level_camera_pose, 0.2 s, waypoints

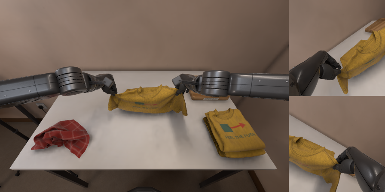R 153 395 405, -17 97 18, 0 -18 98, 0, tips 16 42 126, 22 53 126, 5 49 126, -13 47 122, -27 49 109. L -142 396 404, 20 97 14, -16 18 -97, 0, tips 16 -41 124, 22 -53 126, 4 -46 125, -12 -47 121, -28 -49 110. Base. Head 0 42. Camera 1349, 0 72 69, 100 0 0
R538599351483597518500482598000t500500500i500500500m500500500r500500500l500500500 L465599351520597514484518403000t500500500i500500500m500500500r500500500l500500500 B500500500 E500500

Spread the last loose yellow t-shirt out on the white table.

R538617332483597515500485599000t505545475i496472486m500486492 L465617332520597511483515402000t506461476i496527486m501510493r500499500 B500499500 E499500
